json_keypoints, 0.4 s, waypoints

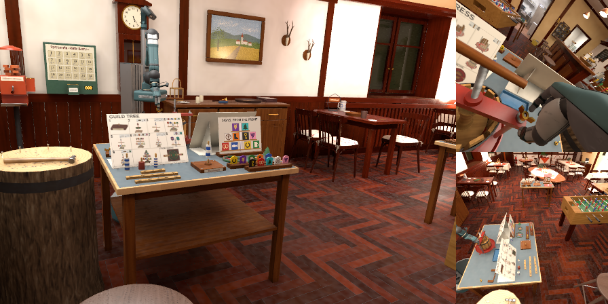R 279 -457 1028, 6 2 -100, 32 -95 0, 22, tips 15 21 124, 16 72 125, 6 43 74. Base. Camera 1008 -2580 1311, -11 96 -25, 99 13 5
{"arm": {"points": [272.5, -459.6, 1148.3, 272.7, -437.7, 1028.5, 286.2, -477.1, 1028.5], "thumb": [15.2, 21.1, 124.0], "index": [15.6, 72.2, 125.0], "middle": [6.1, 43.3, 73.8]}, "base": [0.0, 0.0, 0.000]}

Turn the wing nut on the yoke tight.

{"arm": {"points": [259.0, -431.1, 1148.3, 258.4, -409.1, 1028.4, 272.9, -448.8, 1028.5], "thumb": [15.6, 20.6, 123.9], "index": [15.6, 72.1, 125.0], "middle": [6.2, 43.5, 73.5]}}
